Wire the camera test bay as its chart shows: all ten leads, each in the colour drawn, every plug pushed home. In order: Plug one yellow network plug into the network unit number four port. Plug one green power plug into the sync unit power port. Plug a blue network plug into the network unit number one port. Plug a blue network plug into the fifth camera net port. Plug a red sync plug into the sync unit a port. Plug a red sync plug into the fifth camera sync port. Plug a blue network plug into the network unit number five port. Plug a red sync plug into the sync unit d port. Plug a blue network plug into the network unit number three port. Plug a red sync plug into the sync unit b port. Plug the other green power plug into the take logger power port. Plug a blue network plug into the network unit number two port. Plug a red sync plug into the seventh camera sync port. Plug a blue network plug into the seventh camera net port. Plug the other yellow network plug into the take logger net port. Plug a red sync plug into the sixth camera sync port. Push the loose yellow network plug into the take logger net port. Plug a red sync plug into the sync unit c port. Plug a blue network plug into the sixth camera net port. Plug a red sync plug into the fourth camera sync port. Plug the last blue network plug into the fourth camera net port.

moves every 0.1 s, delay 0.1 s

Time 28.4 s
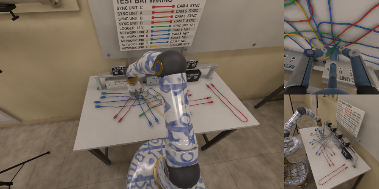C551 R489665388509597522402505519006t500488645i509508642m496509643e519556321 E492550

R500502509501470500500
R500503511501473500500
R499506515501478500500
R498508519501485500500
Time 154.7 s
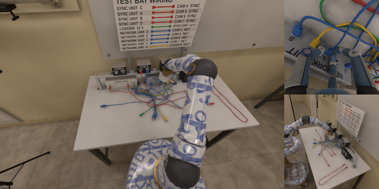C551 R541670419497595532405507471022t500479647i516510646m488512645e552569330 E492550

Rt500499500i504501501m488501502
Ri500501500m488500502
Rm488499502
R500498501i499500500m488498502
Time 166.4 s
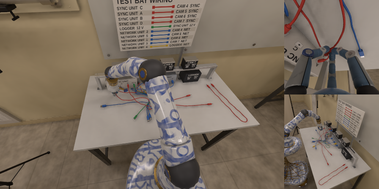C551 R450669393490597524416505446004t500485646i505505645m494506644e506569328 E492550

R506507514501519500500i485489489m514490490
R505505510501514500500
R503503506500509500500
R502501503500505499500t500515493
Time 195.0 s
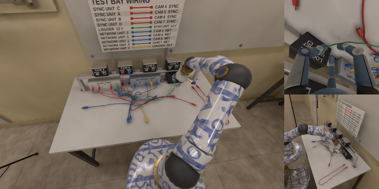C551 R568658407496595532405507468033t500476647i523512647m480512647e570561313 E492550

R474484456492487498500i499500499
R467486457490485498500
R463488459489484498500
R458490462489482497500
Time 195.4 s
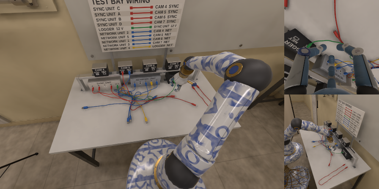C551 R556652389495598521413506452032t500476647i521512646m480512647e565551304 E492550

R456492466489481496500e486491496
R457494473489482495500
R462496479491484496500
R470499487493488497500
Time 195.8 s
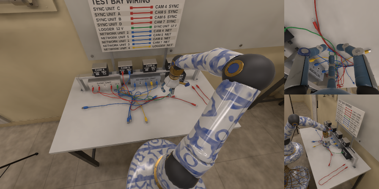C551 R539649376498600506428502431032t500476647i521512646m479512647e559548304 E492550

R480500492495492498500
R490500497
hold
hold
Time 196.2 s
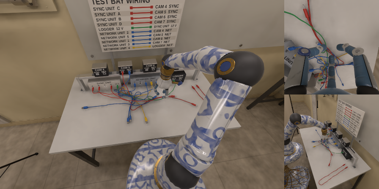C551 R532649373500600500435500424032t500476647i521512646m479512647e557548306 E492550

hold
R497501496501513501500
R493503493503525502500
R491504494504531502500
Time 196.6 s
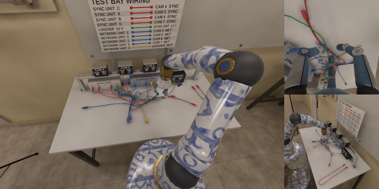C551 R531650372499600501426500432032t500476647i521512646m479512647e556548305 E492550

R491505497504532502500
R491505500504531501500
R491505503504530500500
R490505506504529500500
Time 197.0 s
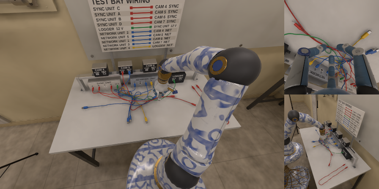C551 R527652371500600509403502476032t500476647i521512646m480512647e548544303 E492550

R490506509505529500500
R490506512505528499500
R490506513504527499500
R490506516504527499500
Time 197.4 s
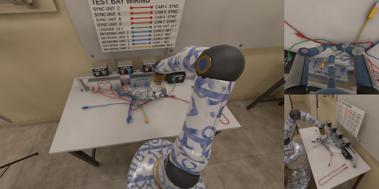C551 R523655376506599514402503517032t500476647i521512646m480512647e541545306 E492550

R490508519503527498500
R491511520503525498500
R493515520503521498500
R496517516502515498500
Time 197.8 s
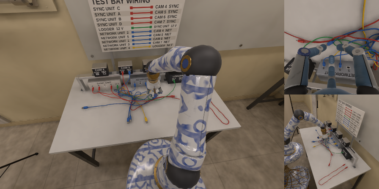C551 R520659384513598514414504551032t500476647i521512646m480512647e534549314 E492550

R498518512502510499500
R500515507
R501511503501502500500e501506508
R501506501
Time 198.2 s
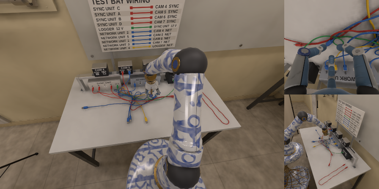C551 R520666388516598514419504559032t500476647i521512646m479512647e533554320 E492550

hold
hold
hold
R493496484500511500500
R486492467500524500500
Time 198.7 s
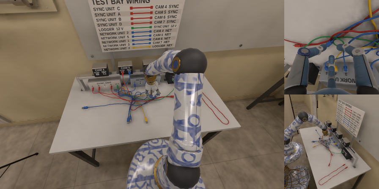C551 R520666387516598514420504560032t500476647i521512646m479512647e532553319 E492550

R481490460500530500500
R482492463499530500500
R482493466499531500500
R481493468499531500500
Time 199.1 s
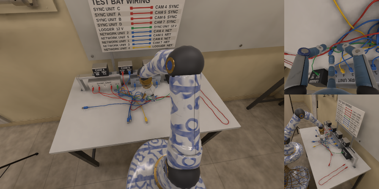C551 R513663374520598508446504584032t500476647i521512646m479512647e526549313 E492550

R480493470499531500500
R480494473499532500500
R481495476499532500500
R480496478499531500500
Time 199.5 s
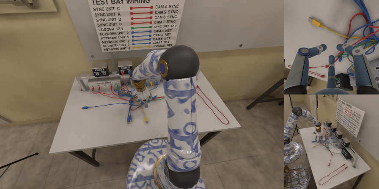C551 R504660360522598498494504600032t500476647i521512646m479512647e519546307 E492550

R480496480499531500500
R480496482499531501500
R479497484499531501500
R479498486499531500500
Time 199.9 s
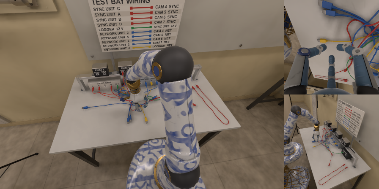C551 R495659351518598488538504592032t500476647i521512646m479512647e515545306 E492550

R479498489500530500500
R479498491500530500500
R479499494500531501500e497503502
R478501496500530501500
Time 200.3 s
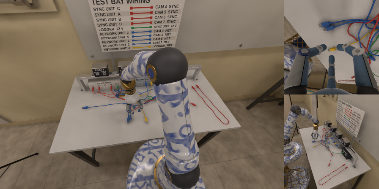C551 R486658347512598482574504567032t500476647i521512646m479512647e512546306 E492550

R480505498500527501500
R483510498500523500500
R488514499500516500500
R493516498500510501500
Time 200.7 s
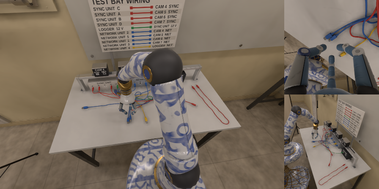C551 R479660346504598479592504538032t500476647i521512646m479512647e510547307 E492550

R497514498500505501500
R499511497
hold
R501502499
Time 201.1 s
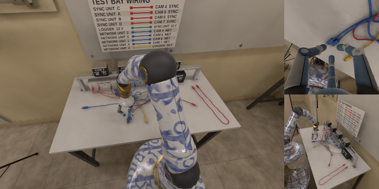C551 R476666345502598478595505529032t500476647i521512646m479512647e508550309 E492550

hold
hold
R498501507509500501500t500503500i498499500m502499500
R496504513517500502500t500505500i496498500m504498500
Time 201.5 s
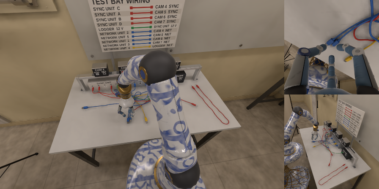C551 R477666345502598478595505530032t500476647i521512646m479512647e508550309 E492550

R496507512517500502500t500505500m504498500
R498511508511500501500t500505500i496498500m504497500
R499514504506500500500t500505500i496498500m504497500
R500516501t500505500i496498500m504497500
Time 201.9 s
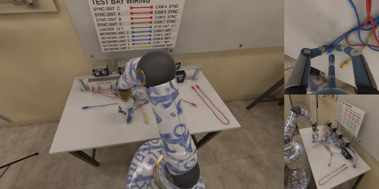C551 R475670350500600498595501530023t500482647i517510646m483510647e506548306 E492550

R501515500t500505500i496498500m505498500
R500512500t500505500i496498500m505498500
R500508500t500505500i496498500m505498500
R500507500t500506500i496498500m503498501
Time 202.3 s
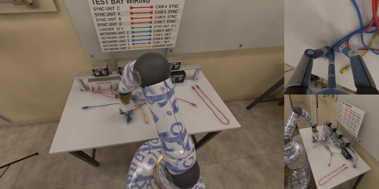C551 R475676351500600500595500530007t500489647i512507646m492505645e504550308 E492550

Rt500506500i496498500m501499502
R500504499i496497500m499500503
R500506499i495497500m500500503
R499509499i494497499
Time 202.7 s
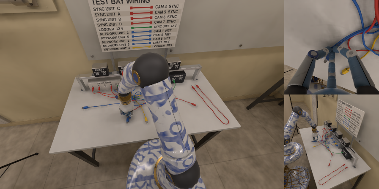C551 R475676351500600500595500530000t500491648i510506647m497502644e503551309 E492550

R493508498t500507497i495498497m497501501
R486507497t500508496i492497495m499500500
R481503497t500514493i486492492m508495494
R481502498t500518490i482488488m515489489
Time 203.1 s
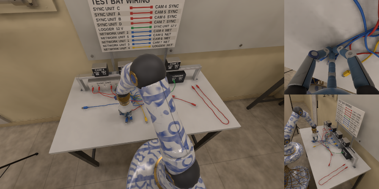C551 R472678351501600500595499530000t500493648i507506647m496504646e501552309 E492550

R485502499t500519489i481486486m517488487
R489500499i482487487m517489488
R494489499t500509494i489492492m510493493
R498478499499500501500t500493498i503501498m495502499
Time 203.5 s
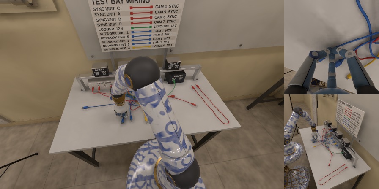C551 R466678350501600500595499530000t500495647i506505646m496504646e498553309 E492550

R501473499498501501500t500483499i513507500m485508501
R502476498495503500500t500484500i514508501m484509502
R503483496490506499500i511506502
R505491493486509499500t500496500
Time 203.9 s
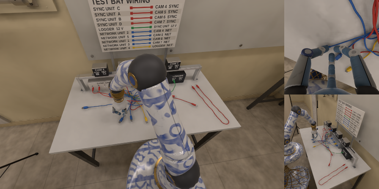C551 R466669350500600497596501528021t500480647i516509646m485509646e502549305 E492550

R505496494487509500500
R503499495490506500500
R502500497494503500500
hold
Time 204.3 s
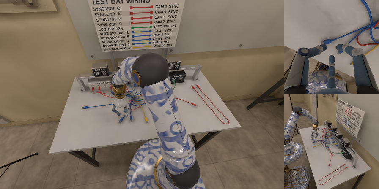C551 R468666346499598480599504516032t500476647i520512647m479512647e503551309 E492550

hold
hold
R500508498500512500500
R499515496500523500500
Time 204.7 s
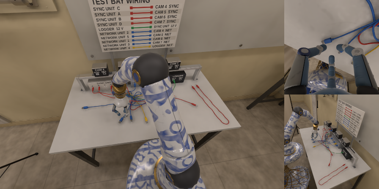C551 R468666346498598479599505514032t500476647i520512647m479512647e503552310 E492550

R498518496501526500500e499503503
R498518496501524500500
R499516496501518500500
R499513497501511500500
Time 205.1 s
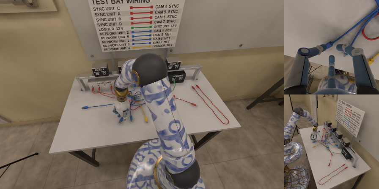C551 R467674344492598481598504479032t500476647i520512647m479512647e502553311 E492550

R499510498
R499507498500501500500t500503500i497499500m503498500
R499504499t500505500i495497500m505497500
R500503500t500505500
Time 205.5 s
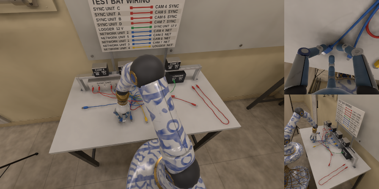C551 R467678344491598482596504473029t500478647i519511646m480511647e501554312 E492550

R500503500t500505500i496498500m505497499
R500504500t500505500i497498501m505497500
R500505499t500500499i497498501m505497500
R500505499t500499499m500500499
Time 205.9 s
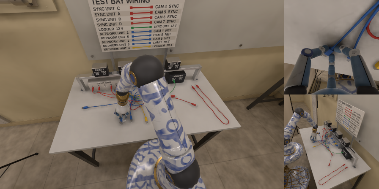C551 R466678344491598482596504473018t500482647i513508645m485509647e501554312 E492550

Ri499498501m499500499
Rt500506499i500499500m506496498
Rt500511496i494496496m514492494
Rt500516493i487492492m519488489
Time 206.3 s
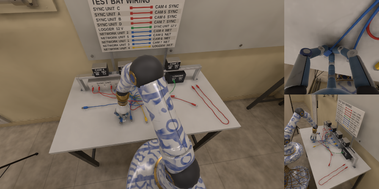C551 R466679344490598483596505473013t500481647i509506645m488508646e501555312 E492550

Rt500516492i486491491m518488488
Ri488491491
Rm514489490
Rt500515493
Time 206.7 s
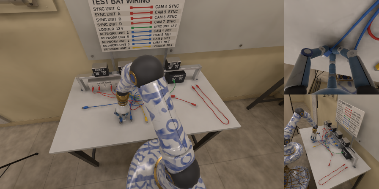C551 R466679344490598483596505473008t500483646i507506644m493507645e501555313 E492550

Rt500518491i486490489m516487487
R501502499t500521490i482488487m519485484
R501501499t500521489i482488486m520485484
R501500499
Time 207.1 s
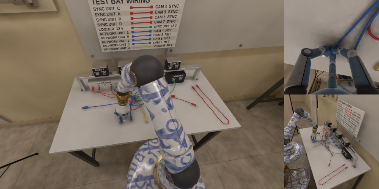C551 R466679344490598482596505473008t500483646i506506643m494507644e501555313 E492550

R500498499
R500488499
R500477499500498500500t500516493i488491492m513488490
R503473498501494499500t500515493i489492492
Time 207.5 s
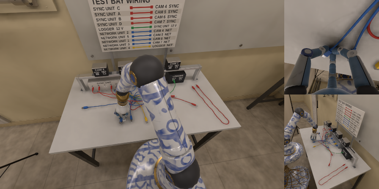C551 R467677344490598482596504473007t500483646i506506643m494508644e502554311 E492550

R505477496502489499500
R508484494503482499500t500517492i487491491m514488489
R511489492504475498500t500516492i488491492m513488490
R513492492505470498500
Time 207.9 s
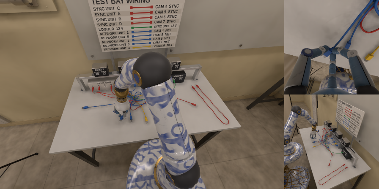C551 R469667342495599484600504493008t500483646i507506643m494508644e505547304 E492550

R513494494506468499500t500517492i487491491m514488489
R514496496506467500500t500519490i485489489m516486487
R513496498505467501500t500521489i482488487m519485485
R513496501505467501500t500519490i485489489m516486487
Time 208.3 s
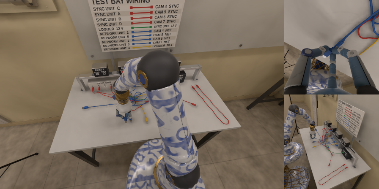C551 R474665340501600491594502533008t500483646i507506644m494508644e508544301 E492550

R513497503505467501500t500521489i483488487m519485485
R513497505504467502500t500521488i481487485m520484483
R512498506503467502500
R512498508502467502500
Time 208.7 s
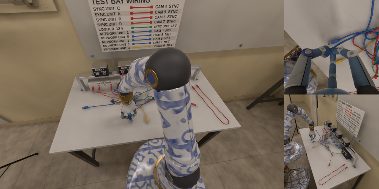C551 R480664342501600499564500577008t500484646i506506643m494508644e514542298 E492550

R512498510502466502500
R512498512501467501500
R511498513500467501500
R510498514500467500500
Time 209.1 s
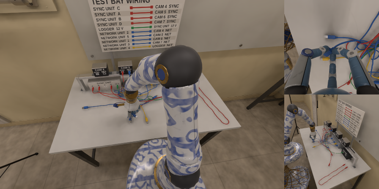C551 R485663346498600501521500598007t500484646i506506643m494508644e519542301 E492550

R510499515500467500500e514504513
R510499517500467499500
R510500518500467498500
R509500519501466498500
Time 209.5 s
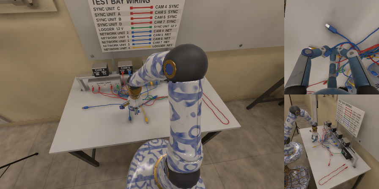C551 R489663352499600500473500596007t500484646i506506643m494508644e524544306 E492550

R509500520501466497500
R509500522502467496500
R509500523503467496500
R509501524504467496500
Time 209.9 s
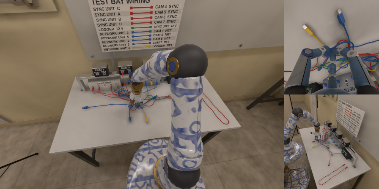C551 R493663361503600502431501573007t500484646i506506643m494508644e527547311 E492550

R509501525504467496500
R509501526505467496500
R509501529506467497500
R509502531507468497500
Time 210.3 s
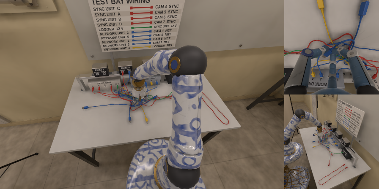C551 R497664371506600508408502538007t500484646i506506643m494508644e529549314 E492550

R508503534508468498500
R508504535507469498500
R507504537507472499500
R505506537506478500500
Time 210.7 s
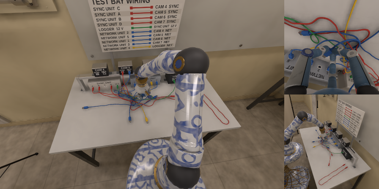C551 R501665387502598520401505488007t500484646i506506643m494508644e535555321 E492550

R502509535505484501500
R500511531503491501500
R499511525502496500500
R498508518
